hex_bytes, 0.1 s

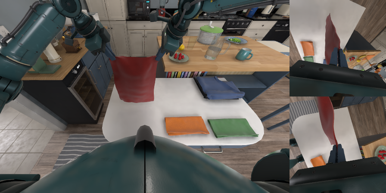R 62 214 428, -32 88 34, 10 -33 94, 3. L -147 211 426, 29 89 34, -8 -34 94, 4. Base. Head 0 49. Camera 1402, 0 75 66, 100 0 0

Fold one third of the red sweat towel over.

7EF83C844800800800F5481383F83B800800800FFF800800800800800
